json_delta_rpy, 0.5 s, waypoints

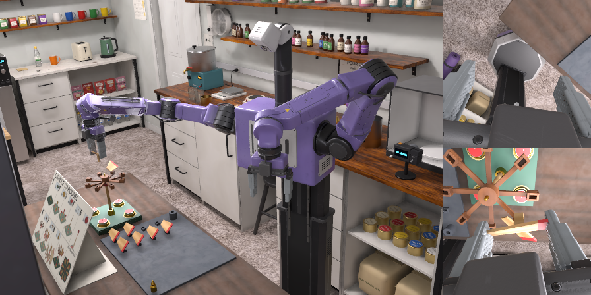R 394 -683 288, 1 3 -100, -8 -100 -3, 63. L 424 183 358, 0 0 -100, 25 -97 0, 94. Base. Camera 1396 832 987, -71 -60 -38, -62 78 -7

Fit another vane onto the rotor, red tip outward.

{"right": {"position": {"x": -2.2, "y": -21.3, "z": -45.9}, "rotation": {"roll": 0.0, "pitch": 0.1, "yaw": -12.1}, "grip": 0.55}, "left": {"position": {"x": -0.1, "y": -0.2, "z": 0.1}}}
